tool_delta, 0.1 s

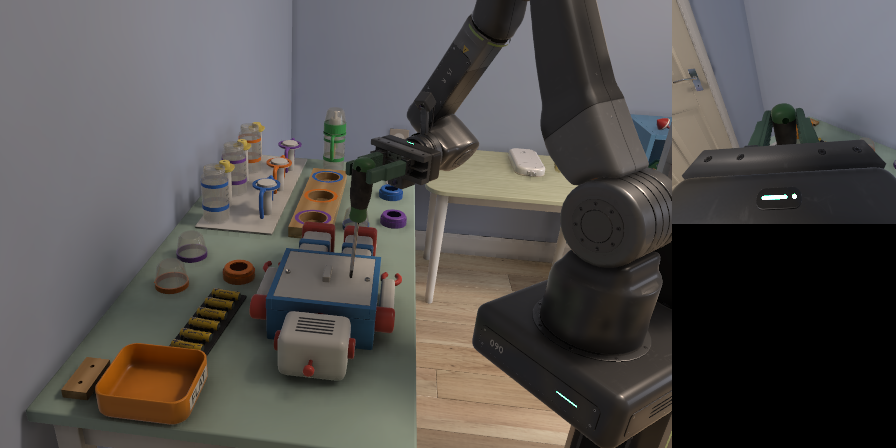R 55 321 824, -72 -1 -69, -69 0 72, 33. Base. Camera 585, 2 45 89, 100 -4 0

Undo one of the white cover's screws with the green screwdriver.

R490500498500497500495 B500500500
